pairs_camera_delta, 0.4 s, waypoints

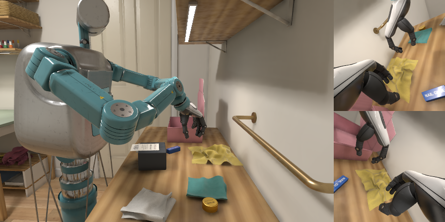R 108 97 837, 1 98 19, 89 -10 44, 38, tips 15 20 125, 21 73 126, 4 74 125. L 108 69 983, 2 98 18, -82 -9 57, 38, tips 15 -20 125, 21 -73 125, 4 -73 125. Base. Camera 378, 0 -98 -19

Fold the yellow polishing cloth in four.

R: position x=+20 y=+53 z=+9 rotation rx=+0.0 ry=-1.2 rz=-0.2 grip=+1 thumb thumb_x=+0 thumb_y=+0 thumb_z=+0 index index_x=+0 index_y=+0 index_z=+0 middle middle_x=+0 middle_y=+0 middle_z=+0 | L: position x=+19 y=+52 z=+13 rotation rx=+0.1 ry=+2.4 rz=+0.7 grip=+1 thumb thumb_x=+0 thumb_y=+0 thumb_z=+0 index index_x=+0 index_y=+0 index_z=+0 middle middle_x=+0 middle_y=+0 middle_z=+0 | base forward=+0 left=+0 turn_left=+0.0
